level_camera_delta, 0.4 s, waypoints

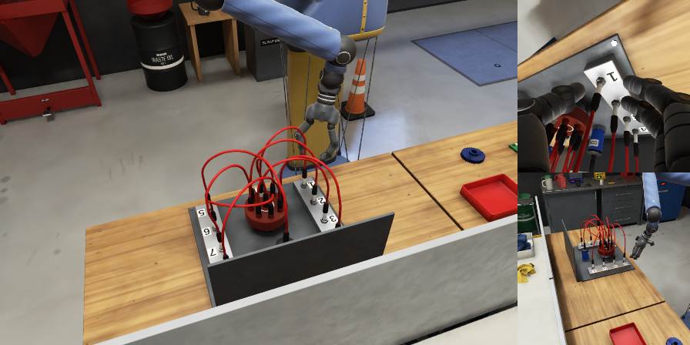R 156 855 1041, -21 92 -34, 96 13 -25, 49, tips 0 -36 176, 15 34 178, -15 35 178. Base. Camera 1003, -3 67 74, 100 4 0

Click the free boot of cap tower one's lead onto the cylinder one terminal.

R533488553511500494501t500500501i500500499m500500500 B500500500
